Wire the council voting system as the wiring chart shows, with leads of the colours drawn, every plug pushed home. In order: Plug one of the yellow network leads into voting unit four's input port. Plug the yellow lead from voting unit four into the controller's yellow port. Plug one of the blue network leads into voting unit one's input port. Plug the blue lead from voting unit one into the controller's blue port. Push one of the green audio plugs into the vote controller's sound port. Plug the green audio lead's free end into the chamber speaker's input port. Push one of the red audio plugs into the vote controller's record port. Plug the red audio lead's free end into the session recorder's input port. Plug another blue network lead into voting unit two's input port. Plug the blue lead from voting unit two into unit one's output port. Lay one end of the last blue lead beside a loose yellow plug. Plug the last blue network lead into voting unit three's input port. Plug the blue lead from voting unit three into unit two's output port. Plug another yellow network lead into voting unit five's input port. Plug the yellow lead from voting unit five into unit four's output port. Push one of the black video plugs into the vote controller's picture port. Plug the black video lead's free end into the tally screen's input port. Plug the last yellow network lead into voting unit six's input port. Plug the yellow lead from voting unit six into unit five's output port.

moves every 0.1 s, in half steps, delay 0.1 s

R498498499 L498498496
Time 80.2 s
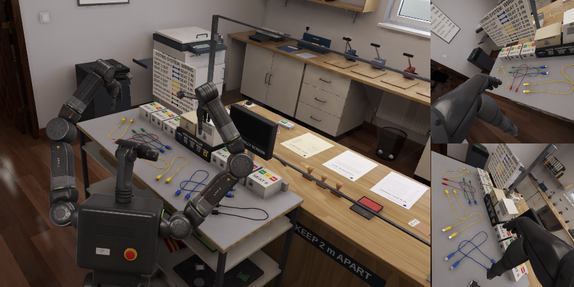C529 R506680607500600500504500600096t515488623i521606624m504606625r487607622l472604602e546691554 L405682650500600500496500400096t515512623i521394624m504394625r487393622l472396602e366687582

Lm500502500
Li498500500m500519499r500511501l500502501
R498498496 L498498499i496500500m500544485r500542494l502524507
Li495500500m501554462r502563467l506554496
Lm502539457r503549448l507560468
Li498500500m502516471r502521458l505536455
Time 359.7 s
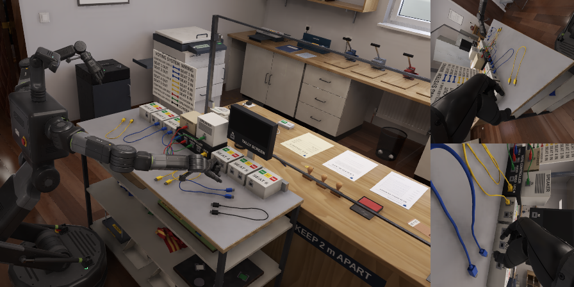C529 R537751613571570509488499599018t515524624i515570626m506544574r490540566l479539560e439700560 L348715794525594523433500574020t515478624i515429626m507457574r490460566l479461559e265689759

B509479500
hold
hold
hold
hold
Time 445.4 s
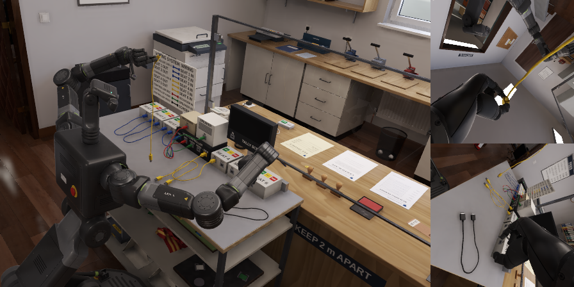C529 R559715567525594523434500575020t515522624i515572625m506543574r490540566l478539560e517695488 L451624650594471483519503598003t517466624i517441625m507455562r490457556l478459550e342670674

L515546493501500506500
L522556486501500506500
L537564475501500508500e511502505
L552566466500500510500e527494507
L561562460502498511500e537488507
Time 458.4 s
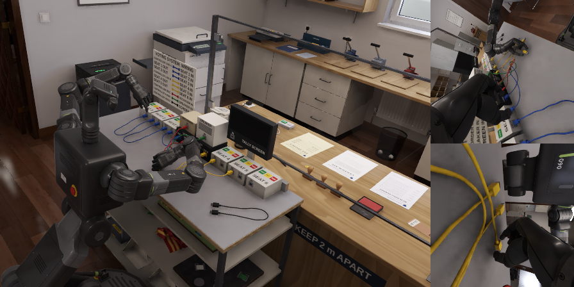C529 R454765648443569545437500422017t515524625i516570626m506544574r490540566l479539560e501725571 L427715715526594523433500574020t515478625i515429626m506457574r490460566l479461559e342688680

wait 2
Rt500506500i500494500
hold
Rt500506500i500493500
Rt500505500i500493500
Rt499505500i500493500
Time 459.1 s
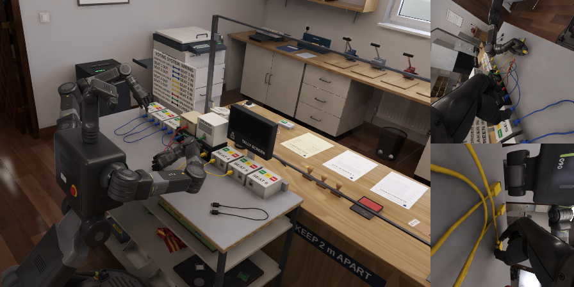C529 R454765648443569545437500422008t515531625i516563626m506544574r490540566l479539560e501725571 L427715715526594523433500574020t515478625i515429626m506457574r490460566l479461559e342688680

Rt500505500i501493500
Rt500504498i501494498l500500499
Rt501511496i502488495m500500498r500500497l500500498
Rt502517494i503483493m500500497l501500497
Rt502519494i503483493m500500497r500500497
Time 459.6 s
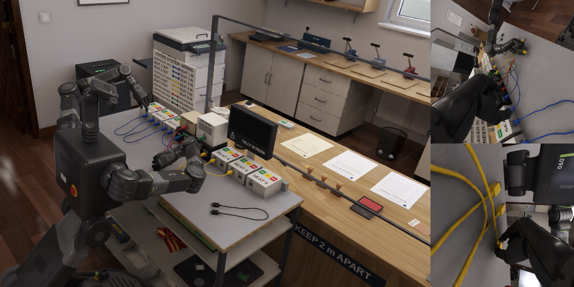C529 R454765648443569545437500422004t515532624i516558626m506544573r490540565l479539559e501725571 L427715715526594523433500574020t515478625i515429626m506457574r490460566l479461559e342688680

Rm500500497r500500497l501501497
Rm500500497r500500497
Rm500500497r500500497l500500498
Rm500500497r500500497l500500498
R500494497
R502488497m500500497r500501497l500501498
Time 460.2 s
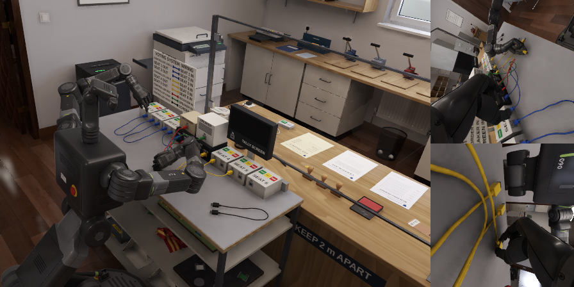C529 R454765648443569545437500422003t515533624i517558626m506544567r490540559l479540554e501725571 L427715715526594523433500574020t515478625i515429626m506457574r490460566l479461559e342688680

R503476495
R505464493t503518494m500500497l500501498
R506458492r499501499
R506458492e510476497
R505466493m500501499r500502499l500501499
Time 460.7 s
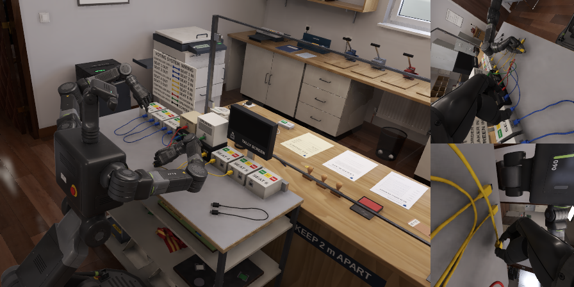C529 R455757647443569545437500422003t516533624i517558626m506544564r490541557l478541551e504722570 L427715715526594523433500574020t515478625i515429626m506457574r490460566l479461559e342688680

R503476495
R501486496
hold
hold
hold
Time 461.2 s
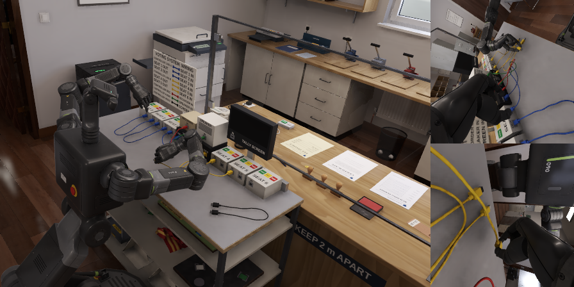C529 R455754646443569545437500422004t516533624i517558626m507545563r490543556l478542550e504720570 L427715715526594523433500574020t515478625i515429626m506457574r490460566l479461559e342688680

R511486495500508500500
R523476492500518500500
R540476485500526500500
R550484479502532501500
R555490475502536501500e542500431
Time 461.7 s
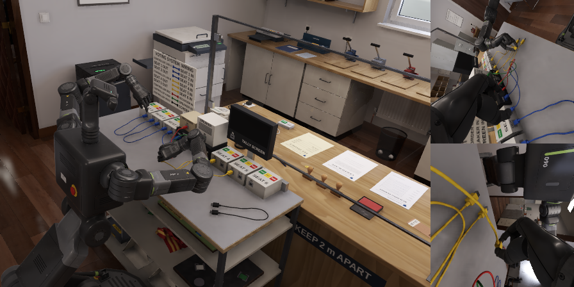C529 R463750645452569554425500433004t516533624i517558626m507545563r490543556l478542550e510720562 L427715715526594523433500574020t515478625i515429626m506457574r490460566l479461559e342688680

R555492475500538503500e538498429
R553494474499538502500
R552496476499538502500
R548496478502538501500
R548498478502540501500
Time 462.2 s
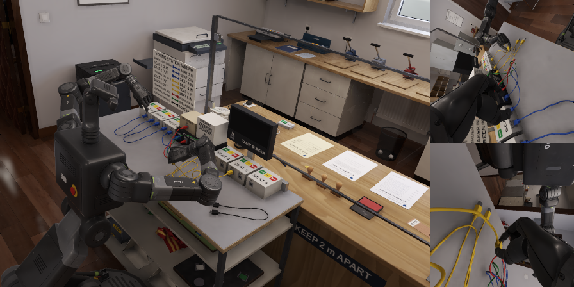C529 R478749639474568568406499465004t516533624i517558626m507545563r490543556l478542550e519720543 L427715715526594523433500574020t515478625i515429626m506457574r490460566l479461559e342688680

R545498478502540501500
R545498478500538500500e514490439
R546498481500538500500e512486442
R546498481502538501500t504518494r499500500e510488445
R544500483502540501500
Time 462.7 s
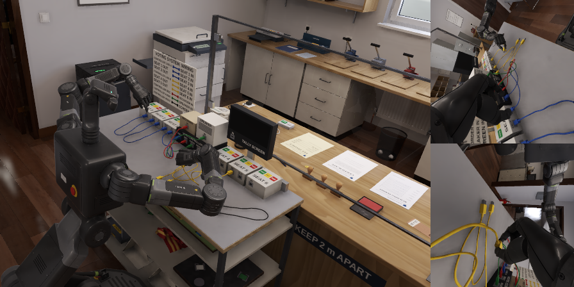C529 R490749635496568573400499496004t516533624i517558626m507545563r490543556l478542550e522718528 L427715715526594523433500574020t515478625i515429626m506457574r490460566l479461559e342689680

R546502484500540500500
R547502487500540500500
R547502489500538500500
R549504493502538501500
R551508497502540501500
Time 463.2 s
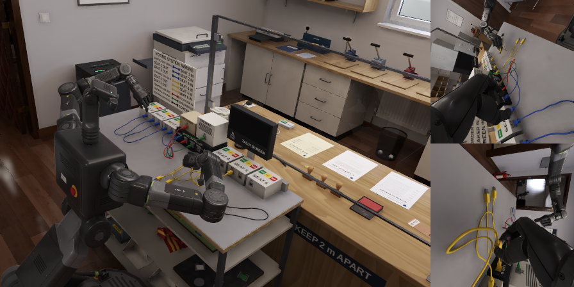C529 R503750633521568570405498530004t517533625i517558626m507545563r490543556l478542550e523715517 L427715715526594523433500574020t515478625i515429626m506457574r490460566l479461559e342689680

R549512503500540500500e502476487
R546512511501538498500t501519494e503472502
R546516521501538498500
R546520528502538501500
R548516537502538501500
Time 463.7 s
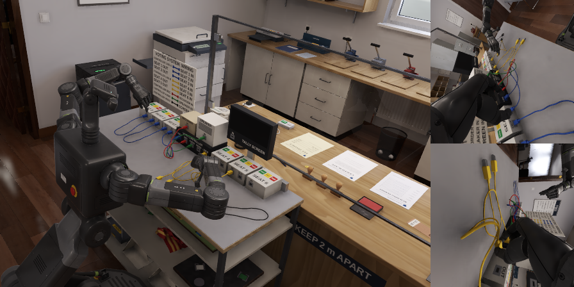C529 R516755637543568559420498560004t517533625i516559626m507545563r490543556l478542550e523711519 L427715715526594523433500574020t515478625i515429626m506457574r490460566l479461559e342688680

R549512542502536501500
R547506541501526498500
R542500537501514498500
R530498527
R518498513500502500500
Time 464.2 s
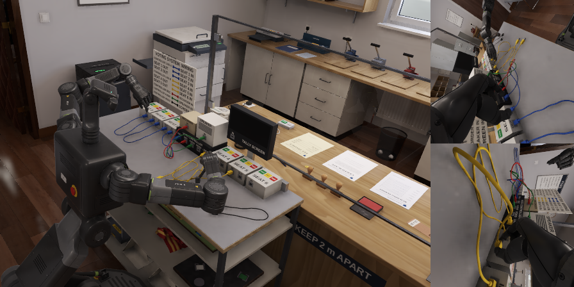C529 R528757647553568551433497574004t517533625i516559626m507545563r490543556l478542550e523712528 L427715715526594523433500574020t515478625i515429626m506457574r490460566l479461559e342688680

R506498502
R501496498
Rt500517494
hold
hold
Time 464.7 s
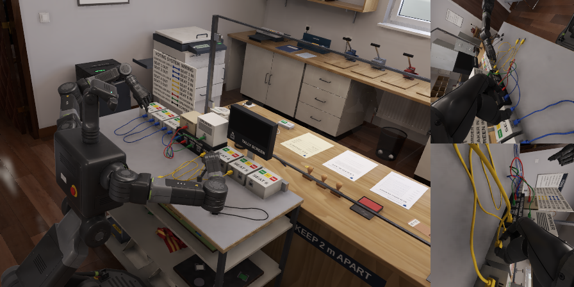C529 R528757647554568550433497574004t516533624i516559626m507545563r490543556l478542550e523712529 L427715715526594523433500574020t515478625i515429626m506457574r490460566l479461559e342688680

R504498505498494496500
R508496513497490490500
R511494515
R509498509e500490514
R509498504
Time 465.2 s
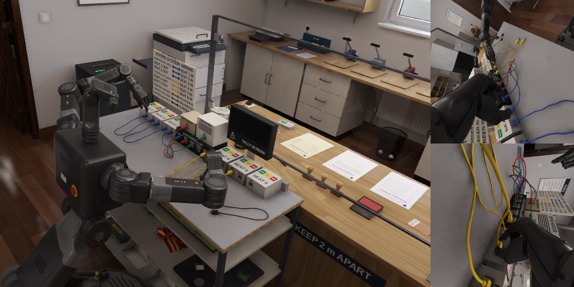C529 R530757650554566552430501571004t516533624i516559626m507545563r490543556l478542550e522711532 L427715715526594523433500574020t515478625i515429626m506457574r490460566l479461559e342689680

R509496504
R507498505
R508498506
hold
hold
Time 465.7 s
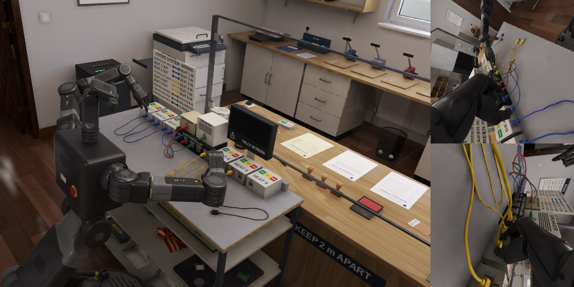C529 R531756651554566552430501571004t517533624i517558626m507545563r490543556l478542550e522710534 L426715715526594523433500574020t515478625i515429626m506457574r490460566l479461559e342689680

R504498501
hold
hold
R509500501t501522492i503480492l500500501
R515500503t502531485i505470485
R519500504t502533484i505468483
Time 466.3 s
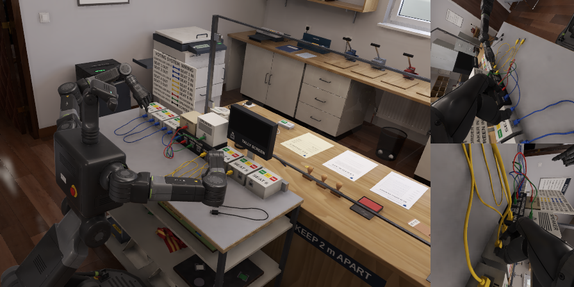C529 R532757651554567552430501571003t518534624i518558626m507545563r490543556l478542551e522710534 L426715715526594523433500574020t515478625i515429626m506457574r490460566l479461559e342689680

R522500503
R525500506l501500500
R528500505
R522500503
R521500505
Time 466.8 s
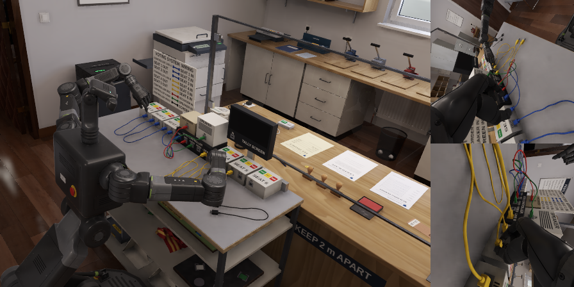C529 R534757652553567552429501571002t518536623i516560626m507545563r490543556l478542551e522711535 L426715715526594523433500574020t515478625i515429626m506457574r490460566l479461559e342689680

R519500508
R516500509
R516500509
hold
hold
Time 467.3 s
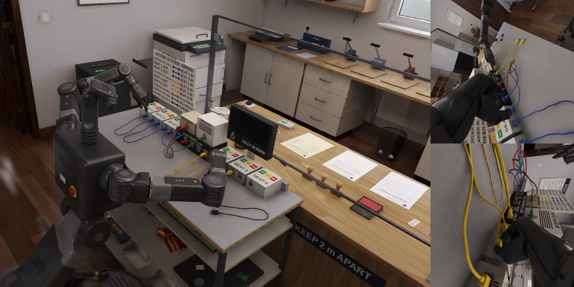C529 R534757652553567552429501571002t519536623i516560626m507545563r490543556l478542551e522711536 L426715715526594523433500574020t515478625i515429626m506457574r490460566l479461559e342689680

R510500500501500498500t500516494i503482493
R506498495500500500500t499500500i500499500
R506498495t500499500i500501500
R503496492t500498500i499501500
R492484484t500498500i500500499
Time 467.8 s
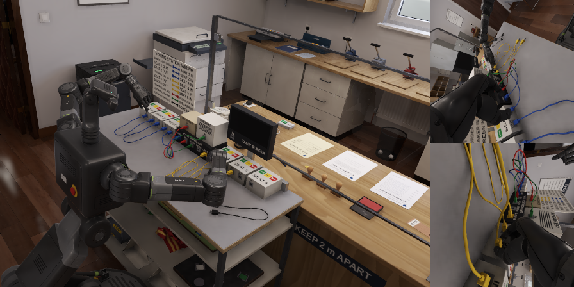C529 R534757652553567552429501571005t519534624i516563627m507545563r490543556l478542551e522711535 L427716716526594523433500574020t515478625i515429626m506457574r490460566l479461559e342689680

R477468471t500497500i500501499
R457454457t498492501i499506499m500498503r500498503l501498502
R444448445t498489500i499510499m500498505r501497504l500499503e507468449
R432446437t497491501i499507500m500500506r500499506l500498506e505470445
R428448432t498495500m500500506r500500504e503476441
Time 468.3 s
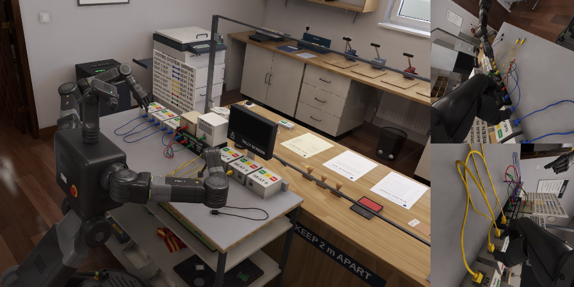C529 R523746641554567552430501571020t517523624i515572625m507543568r490540560l478540555e524705524 L427715715526594523433500574020t515478625i515429626m506457574r490460566l479461559e342688680

R425452429m500500506r500500502l500500502e500484441
R425452429t499499500r500500502l501500502e499484443
R425454429r500500502e497484449
R428456432r500500502e497484453
R440464443r500500502l500500501
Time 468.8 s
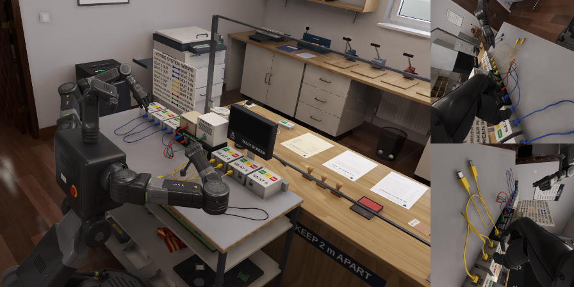C529 R503733623554566552429501571022t515521624i515573626m507543574r490541565l479539559e523701510 L427715715526594523433500574020t515478625i515429626m506457574r490460566l479461559e342688680

R454472455
R471482472
R484488484
hold
hold
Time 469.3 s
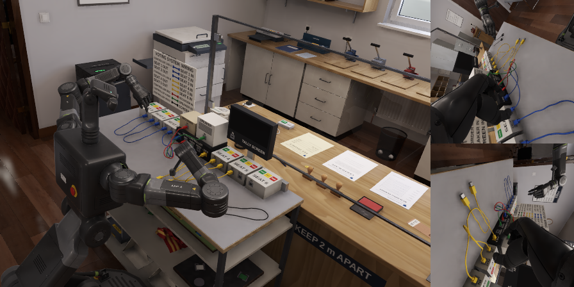C529 R498730618553567552429501571022t515521624i515573626m507543574r490541566l478539559e523699506 L427715715526594523433500574020t515478625i515429626m506457574r490460566l479461559e342688680

R500500497
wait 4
R502498497502502501500
R508498496500504503500
R515498493500508507500
R523500492499514512500e499512492
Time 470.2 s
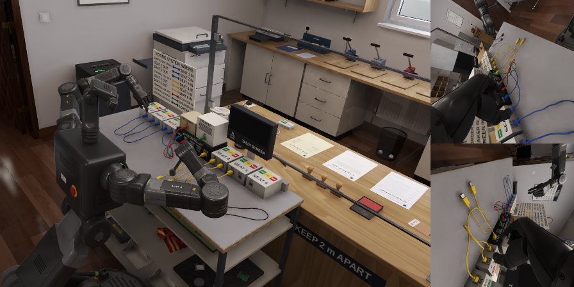C529 R500731617553569550432499574022t515521624i515573626m507543574r490541566l478539559e522699506 L427715715526594523433500574020t515478625i515429626m506457574r490460566l479461559e342688680

R533502489500520514500e497518490
R539502486500526517500e498524486
R548502480499530522500e496526478
R556506474499536526500e494528474
R565508468498540530500e492528470
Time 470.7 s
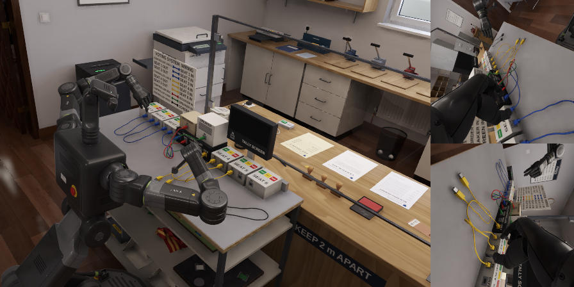C529 R510732613551578537451490587022t515521624i515573626m507543574r490541566l478539559e521705501 L427715715526594523433500574020t515478625i515429626m506457574r490460566l479461559e342688680

R572512461500546532500e489530470
R579516451497552535500e488532465
R583518439498556538500e484530461
R586520428496560539500e482528460
R587522417498564538500e478528455
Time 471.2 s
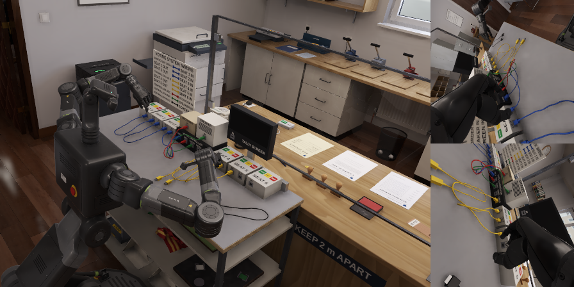C529 R529737599535592516499484599022t515521624i515573626m507543574r490541566l478539559e518713492 L427715715526594523433500574020t515478625i515429626m506457574r490460566l479461559e342688680

R589524404498570540500e476522451
R590524392497574542500e474516447
R585522381497578542500e473510449
R576518373496580539500e472504450
R570514364496582537500e470498449
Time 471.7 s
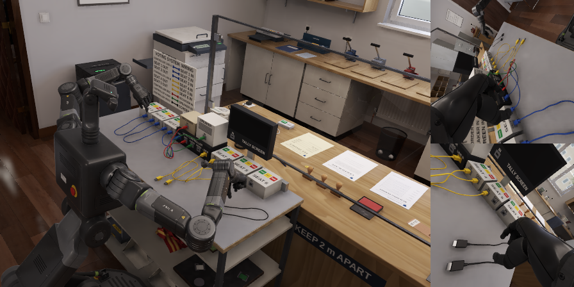C529 R551744568500600500569500573022t515521624i515573626m507543574r490541566l478539559e511716479 L427715715526594523433500574020t515478625i515429626m506457574r490460566l479461559e342688680

R563508361497584535500e470488452
R554506356497586532500e471480455
R544502359495584528500e471476457
R534500367494582525500e472472460
R527496372492582521500e476460465
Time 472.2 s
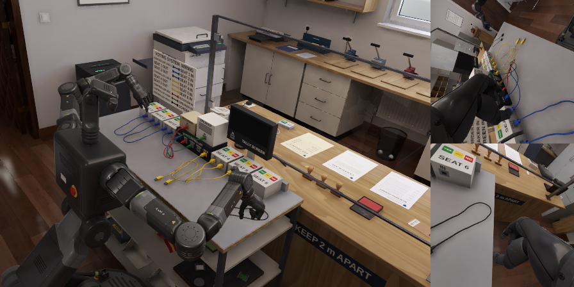C529 R562745533476597508597524507022t515521624i515573626m507543574r490541566l478539559e503711467 L427715715526594523433500574020t515478625i515429626m506457574r490460566l479461559e342688680

R522488383491578516500e480456473 Le500500500
R521478392491576513500e485452480
R517470404491574509500
R514466414489572505500
R513464430488568503500
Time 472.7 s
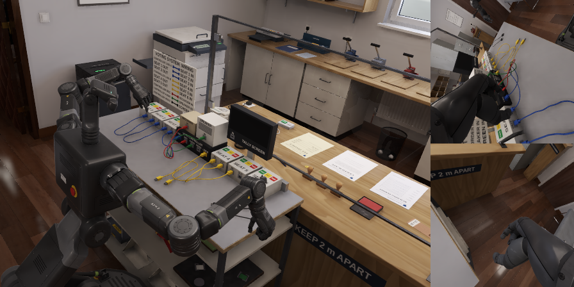C529 R567740510476595517581530450022t515521624i515573626m507543574r490541566l478539559e500701463 L427715715526594523433500574020t515478625i515429626m506457574r490460566l479461559e342688680

R511466447487564501500
R511470461486558500500
R510474473486554500500e488314503
R510476483487550498500
R509478477485558497500
